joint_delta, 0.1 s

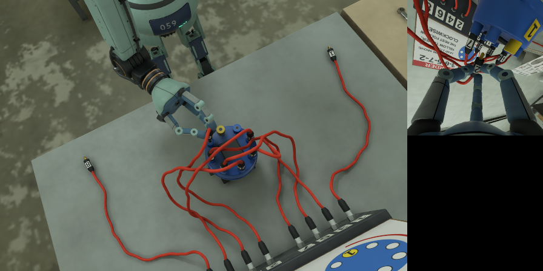R joints 26 38 129 -46 -79 -80, 537 -85 196, 93 32 -15, -32 95 6, 15, tips 0 -10 146, 13 12 149, -12 14 149. Torso joints 287. Base. Camera 762 -129 784, -34 5 -94, 44 89 -11

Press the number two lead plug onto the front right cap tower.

R507533489496449513485t500525484i491480492m509480492 B500500500
